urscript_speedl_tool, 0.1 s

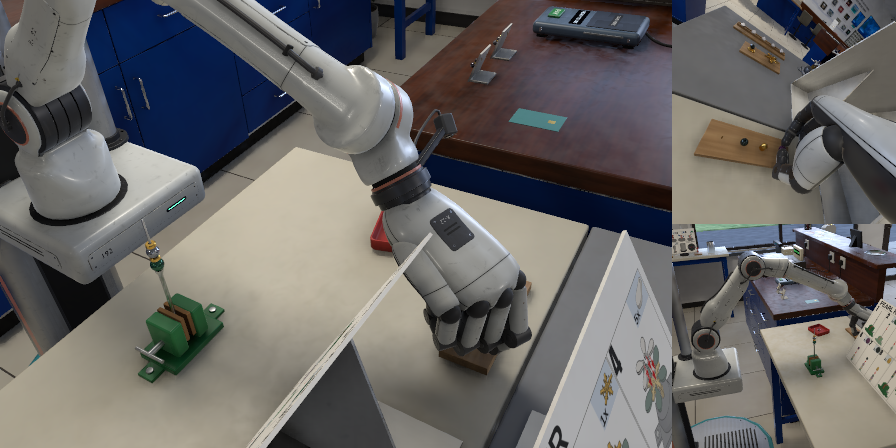R 115 556 482, 3 100 -3, 65 -4 -76, 0, tips 25 51 155, 26 80 157, 9 63 91, -14 59 82, -31 58 74. Camera 579, -5 61 79, 100 8 0

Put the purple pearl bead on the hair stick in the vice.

speedl(in_tool([0.004, -0.003, -0.089, 0.00, 0.00, 0.00]), a=5)
rq_move(255)
set_thumb([-0.007, -0.008, 0.010])
set_index([0.000, 0.010, 0.012])
set_middle([0.000, 0.000, 0.000])
set_ring([-0.001, 0.014, -0.009])
set_little([0.000, 0.000, 0.000])
